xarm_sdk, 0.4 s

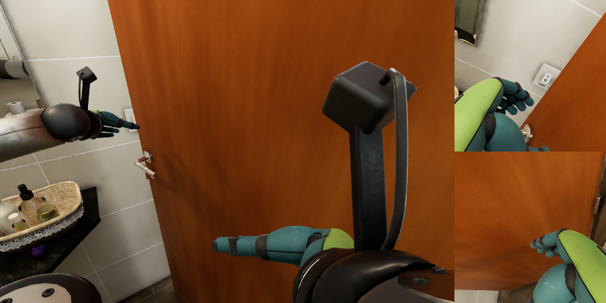R 270 140 1256, 9 79 -60, 84 -38 -38, 96, tips 15 -12 123, 21 106 124, 4 106 125, -13 107 122, -28 104 102. L 340 672 1239, 86 15 -49, 19 -98 3, 62, tips 15 -9 125, 21 -86 125, 4 -87 125, -12 -87 122, -27 -89 109. Camera 116 61 1477, 64 59 -50, 68 -74 0
right.set_servo_cartesian([269.9, 140.2, 1255.7, -147.6, -44.3, 41.6])
right.set_gripper_position(850)
right.move_thumb(14.9, -12.0, 123.1)
right.move_index(21.1, 105.6, 124.2)
right.move_middle(3.9, 106.3, 125.3)
right.move_ring(-12.6, 106.7, 121.6)
right.move_little(-28.1, 104.3, 102.2)
left.set_servo_cartesian([339.8, 672.1, 1239.3, 176.2, -60.4, 14.1])
left.set_gripper_position(553)
left.move_thumb(15.2, -8.9, 124.6)
left.move_index(21.0, -86.0, 125.4)
left.move_middle(4.1, -86.7, 125.3)
left.move_ring(-12.4, -87.5, 121.6)
left.move_little(-27.5, -89.1, 109.0)

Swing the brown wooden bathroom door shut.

right.set_servo_cartesian([270.1, 140.4, 1255.6, -147.6, -44.3, 41.6])
left.set_servo_cartesian([369.5, 694.3, 1170.4, 178.9, -54.9, 2.7])
left.set_gripper_position(565)
left.move_thumb(15.3, -7.3, 124.6)
left.move_index(21.0, -86.5, 124.7)
left.move_middle(4.1, -87.0, 125.4)
left.move_ring(-12.5, -87.3, 121.6)
left.move_little(-27.1, -88.7, 109.1)
